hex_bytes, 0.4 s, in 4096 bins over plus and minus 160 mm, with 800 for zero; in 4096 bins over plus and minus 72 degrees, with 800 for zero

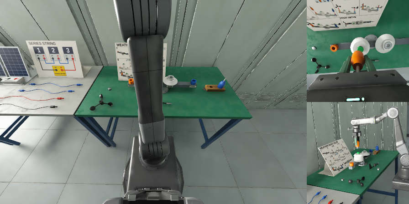R -28 337 632, 0 100 0, 100 0 -2, 39. Base. Head 0 50. Camera 588, 0 77 64, 100 0 0

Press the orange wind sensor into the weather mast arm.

7EC37D918800800800FEE800800800800800
